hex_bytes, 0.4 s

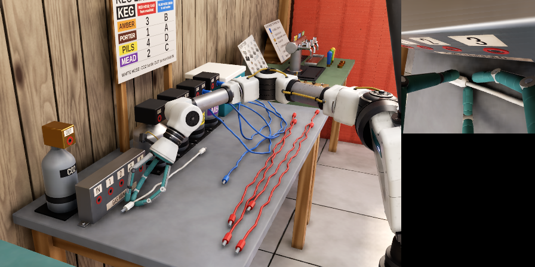R -191 630 1040, -52 74 -42, 58 67 46, 20, tips 0 -22 199, 12 6 197, -12 6 197. Base. Camera 643, 0 37 93, 100 0 0

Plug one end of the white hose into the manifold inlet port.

803800805800800800F1A8008008008018017F38028017F3800800800
